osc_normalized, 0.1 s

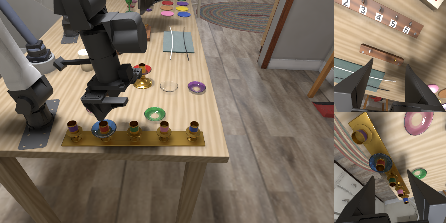R 258 -370 97, 18 -7 -98, 37 93 0, 75. L 397 296 113, -2 1 -100, -1 100 1, 75. Camera 325 -802 471, 15 72 -68, 99 -17 4

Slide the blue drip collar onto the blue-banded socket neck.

[-0.021, -0.034, -0.029, 0.007, 0.000, -0.036, -1.00, 0.000, 0.000, 0.000, 0.000, 0.000, 0.000, -1.00]
